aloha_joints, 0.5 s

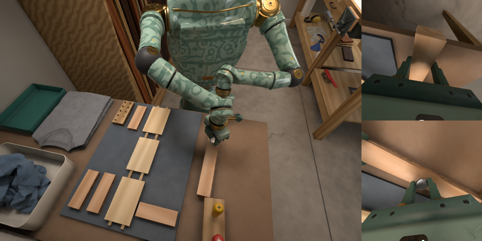R joints 102 8 -118 78 122 -76 157, 515 -32 872, 0 0 -100, 93 37 0, 30. L joints 64 22 -90 124 72 -113 116, 364 21 841, 34 -12 -93, 33 94 0, 50. Torso joints 312. Base. Camera 913 -185 1569, -60 2 -80, 8 100 -3
[1.110, 0.391, -1.578, 2.160, 1.258, -1.966, 2.019, 0.45, 1.783, 0.144, -2.052, 1.364, 2.121, -1.333, 2.733, 0.27, 0.312, 0.000, 0.000, 0.000]

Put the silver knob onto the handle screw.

[1.110, 0.390, -1.579, 2.160, 1.260, -1.973, 2.032, 0.36, 1.793, 0.146, -2.049, 1.370, 2.131, -1.344, 2.738, 0.19, 0.312, 0.000, 0.000, 0.000]
